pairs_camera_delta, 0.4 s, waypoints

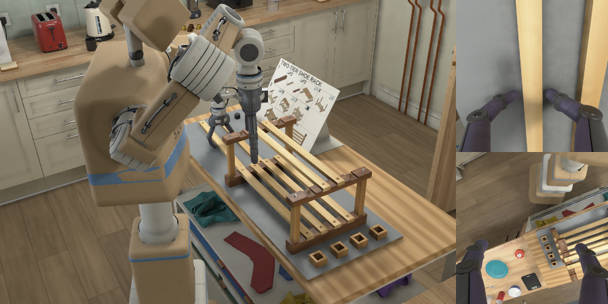R 56 -27 1237, 5 85 53, -6 -53 85, 126, tips 0 -74 146, 0 74 147. L -31 -36 2203, 5 85 53, 91 -25 32, 39, tips 0 28 146, 0 -28 146. Base. Camera 1161, -5 -85 -53

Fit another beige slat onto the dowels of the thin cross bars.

R: position x=+0 y=+0 z=+0 rotation rx=+0.1 ry=+0.0 rz=+0.0 index index_x=+0 index_y=+0 index_z=+0 | L: position x=+1 y=+0 z=+1 rotation rx=+0.1 ry=+0.1 rz=-0.1 grip=-20 thumb thumb_x=+0 thumb_y=-6 thumb_z=+0 index index_x=+0 index_y=+5 index_z=+0 | base forward=+0 left=+0 turn_left=+0.0
